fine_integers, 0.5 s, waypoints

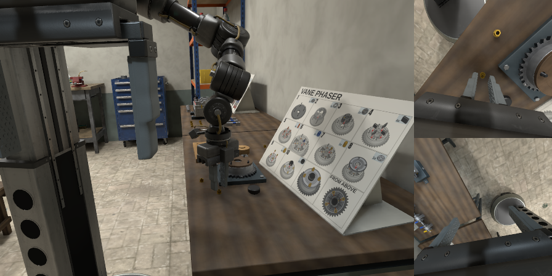R 349 -451 296, 0 0 -100, -100 -9 0, 110. L 391 30 29, 0 0 -100, 67 74 0, 24. Base. Camera 493 -627 352, -19 94 -27, 98 19 -3
34935,-45099,29602,23161,-21208,-60,11000,39145,2989,2895,-11261,-29308,-2,2431,0,0,0

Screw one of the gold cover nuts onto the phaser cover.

34935,-45098,29602,23162,-21210,-63,11000,39239,2917,1591,-12183,-29027,-36,2430,13,2,-6
